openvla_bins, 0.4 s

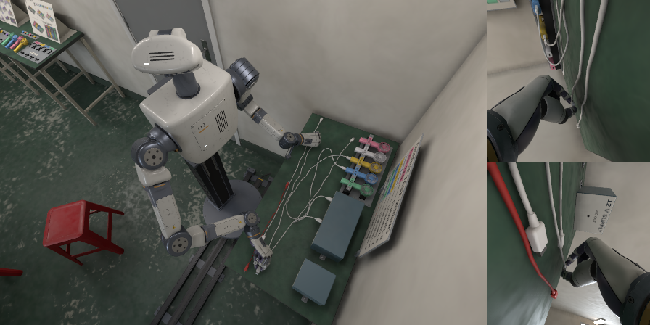R 69 463 1110, -26 96 14, 89 29 -34, 3, tips 14 34 125, 16 60 125, 6 45 63, -10 42 56, -22 42 51. L 406 -143 1415, 48 -40 78, -87 -33 36, 1, tips 17 -37 124, 16 -59 125, 6 -45 62, -10 -43 56, -22 -42 51. Base. Camera 1214, -11 -50 -86

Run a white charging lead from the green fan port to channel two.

140 89 110 125 114 103 0 128 128 128 128 128 128 128 128 128 128 128 128 128 128 128 125 129 88 128 143 160 0 127 129 128 128 128 128 128 128 128 128 128 128 128 128 128 128 128 128
